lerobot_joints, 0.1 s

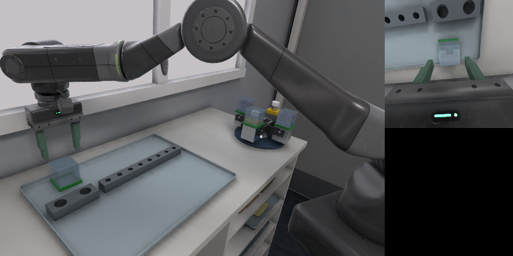R joints -60 72 25 0 83 36, 492 613 928, 0 0 -100, -40 92 0, 66. Torso joints 484. Base. Camera -130 561 1264, 81 -41 -42, -41 -91 8
{"j1.pos": -59.8, "j2.pos": 71.8, "j3.pos": 25.2, "j4.pos": 0.0, "j5.pos": 82.8, "j6.pos": 36.1, "grip.pos": 60, "t1.pos": 484.2, "forward.pos": 0.0, "left.pos": 0.0, "turn_left.pos": 0.0}

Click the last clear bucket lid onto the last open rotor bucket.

{"j1.pos": -59.8, "j2.pos": 72.3, "j3.pos": 25.3, "j4.pos": 0.0, "j5.pos": 82.3, "j6.pos": 36.6, "grip.pos": 60, "t1.pos": 484.1, "forward.pos": 0.0, "left.pos": -0.1, "turn_left.pos": 0.0}
